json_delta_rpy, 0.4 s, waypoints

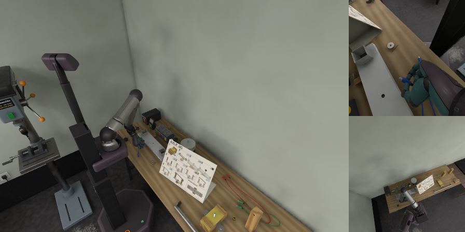R 354 102 60, 67 -20 -72, -68 -55 -49, 0, tips 18 36 106, 18 57 108, 6 45 62, -10 43 56, -22 42 51. Base. Camera -150 -1053 1229, 49 66 -57, 79 -62 -3

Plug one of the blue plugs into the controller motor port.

{"arm": {"position": {"x": 11.9, "y": 0.9, "z": 10.8}, "rotation": {"roll": -5.0, "pitch": 0.6, "yaw": 17.2}, "thumb": {"thumb_x": 3.0, "thumb_y": 21.8, "thumb_z": -14.4}, "index": {"index_x": 5.2, "index_y": -21.1, "index_z": -14.8}, "middle": {"middle_x": 0.0, "middle_y": 0.0, "middle_z": -0.1}, "ring": {"ring_x": -0.2, "ring_y": 0.3, "ring_z": -0.2}, "little": {"little_x": 0.4, "little_y": 0.0, "little_z": -0.1}}, "base": {"forward": 0.0, "left": -0.1, "turn_left": 0.0}}
